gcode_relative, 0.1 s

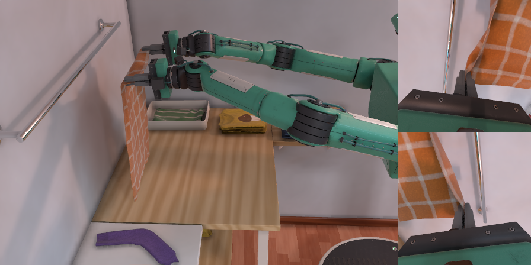R 946 -106 1291, 100 1 -7, 7 0 100, 2. L 938 154 1291, 100 1 -7, -7 -1 -100, 2. Base. Camera 571 1303 1807, 12 -85 -51, -99 -11 -6

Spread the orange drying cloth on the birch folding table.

T1 G91 G1 X6.8 Y0.0 Z-0.6 A0.0 B0.0 C0.0 S0.0
T2 G91 G1 X6.7 Y-0.1 Z-0.4 A0.0 B0.0 C0.0 S1.2
